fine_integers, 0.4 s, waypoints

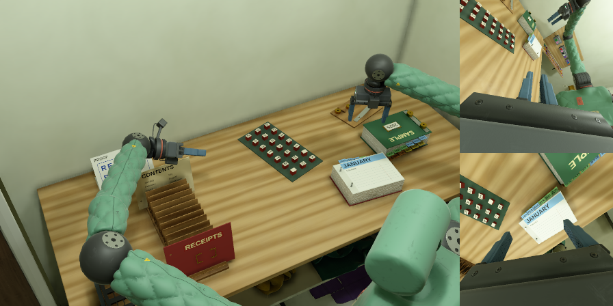R 550 -571 258, 0 0 -100, -75 -66 0, 102. L 813 -42 258, -52 -80 -29, -71 22 66, 15. Base. Camera -101 680 1388, 52 -49 -70, -68 -73 -1
54967,-57080,25823,-28624,12851,8,10230,81327,-4215,25773,14438,-11893,1567,1539,0,0,0

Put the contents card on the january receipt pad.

54976,-57054,25834,-28626,12849,13,10230,90245,8225,25587,13595,-13598,4227,1539,8,10,2
